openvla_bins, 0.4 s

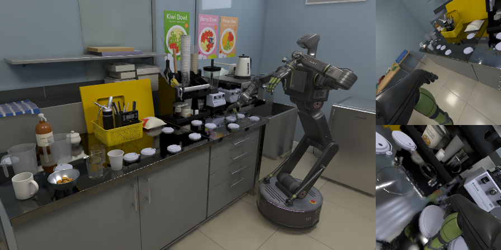R 383 -71 2284, 4 90 44, -86 -20 48, 72, tips 15 -12 123, 15 106 124, 6 44 74, -10 40 66, -21 39 60. L 545 -218 1591, -2 94 34, 96 -8 26, 96, tips 15 12 123, 21 -106 124, 4 -106 125, -13 -107 122, -28 -104 102. Base. Camera 707, 2 -94 -33

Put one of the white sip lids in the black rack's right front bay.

128 134 130 129 129 127 190 128 128 128 128 128 128 128 128 128 128 128 128 128 128 128 128 128 128 128 128 128 255 128 128 128 128 128 128 128 128 128 128 128 128 128 128 128 128 128 128
